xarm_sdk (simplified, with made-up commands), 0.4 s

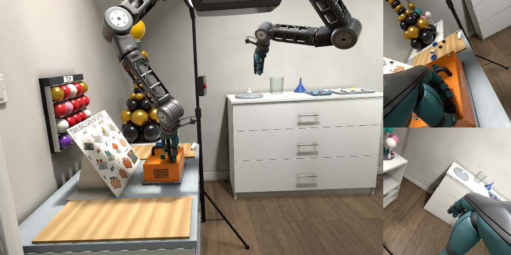R 370 -139 394, 0 0 -100, 100 -1 0, 96, tips 15 -12 123, 21 106 124, 4 106 125, -13 107 122. L -112 265 107, -1 0 -100, -95 -30 1, 31, tips 15 -24 124, 24 -69 126, 7 -70 126, -10 -40 66. Base. Camera -1239 100 476, 97 7 -22, 6 -100 -6
right.set_servo_cartesian([370.4, -139.0, 394.1, -179.9, 0.0, 89.5])
right.set_gripper_position(850)
right.move_thumb(14.9, -12.0, 123.1)
right.move_index(21.1, 105.7, 124.2)
right.move_middle(3.9, 106.3, 125.3)
right.move_ring(-12.5, 106.7, 121.6)
left.set_servo_cartesian([-112.3, 265.0, 106.5, 179.3, 0.0, -72.6])
left.set_gripper_position(270)
left.move_thumb(15.1, -24.2, 124.1)
left.move_index(23.8, -69.5, 125.6)
left.move_middle(6.7, -69.9, 125.5)
left.move_ring(-9.9, -40.4, 65.9)
base.move(0.0, 0.0, 0.0)

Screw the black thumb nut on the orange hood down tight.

right.set_servo_cartesian([370.3, -139.0, 394.0, -180.0, 0.0, 89.5])
left.set_servo_cartesian([-113.2, 266.2, 107.3, 180.1, 0.6, -19.4])
left.set_gripper_position(214)
left.move_thumb(15.1, -28.2, 124.1)
left.move_index(23.8, -63.5, 125.6)
left.move_middle(6.7, -63.9, 125.5)
left.move_ring(-9.9, -40.4, 66.0)
base.move(-0.2, 0.0, 0.0)
